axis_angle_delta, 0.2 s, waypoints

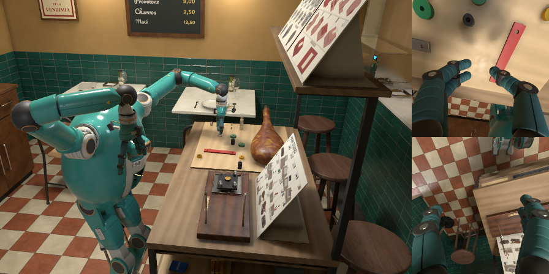R 301 -321 1194, 0 0 -100, 0 100 0, 126, tips 0 -75 146, 12 74 147, -12 74 147. L 406 469 998, 1 1 -100, 37 -93 0, 30, tips 0 24 146, 12 -23 147, -12 -23 146. Base. Camera 861 -1221 1767, -28 86 -42, 95 31 1

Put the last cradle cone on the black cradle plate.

right position: 0.0 0.0 0.0; rotation: 0.98 0.08 0.19 0.1
left position: -2.8 5.8 -0.4; rotation: 0.01 -0.02 1.00 3.9; gripper: 3.0; thumb: 0.0 0.1 0.0; index: 0.0 0.0 -0.1; middle: 0.0 -0.1 0.0
base: 0.0 0.0 0.0
